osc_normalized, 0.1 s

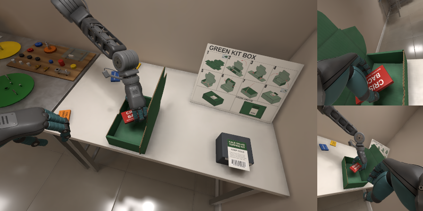R 434 -209 1088, 11 13 -99, 62 76 17, 30, tips 15 24 125, 21 69 125, 4 70 125, -12 70 121. L 554 29 898, 0 0 -100, -63 78 0, 51, tips 15 -11 124, 21 -77 125, 4 -78 125, -13 -78 121. Base. Camera 706 -321 1455, -9 60 -79, 97 24 7

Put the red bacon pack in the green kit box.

[0.000, 0.000, 0.000, 0.000, 0.000, 0.000, 0.39, 0.000, 0.000, 0.000, 0.000, 0.000, 0.000, 0.000, 0.000, 0.000, 0.000, 0.000, 0.000, -0.001, 0.001, -0.121, 0.000, 0.000, 0.000, 0.24, 0.000, 0.000, 0.000, 0.000, 0.000, 0.000, 0.000, 0.000, 0.000, 0.000, 0.000, 0.000, 0.000, 0.000, 0.000]
